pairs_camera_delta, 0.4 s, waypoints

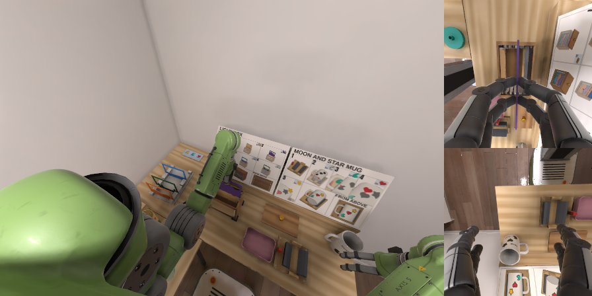R 491 416 492, 0 70 71, -90 -31 31, 126, tips 18 -74 147, 18 74 147, -18 74 147, -18 -74 147. L 19 151 729, -1 71 71, 44 -63 64, 0, tips 18 5 146, 18 -8 146, -18 -8 146, -18 5 146. Base. Head 26 45. Camera 1686, 0 -70 -71

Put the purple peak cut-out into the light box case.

R: position x=+0 y=+0 z=+0 rotation rx=+0.0 ry=+0.0 rz=+0.0 | L: position x=+1 y=+6 z=+6 rotation rx=-0.2 ry=+0.2 rz=+0.0 thumb thumb_x=+0 thumb_y=-12 thumb_z=-7 index index_x=+0 index_y=+19 index_z=-9 middle middle_x=+0 middle_y=+18 middle_z=-9 ring ring_x=+0 ring_y=-17 ring_z=-9 | base forward=+0 left=+0 turn_left=+0.0
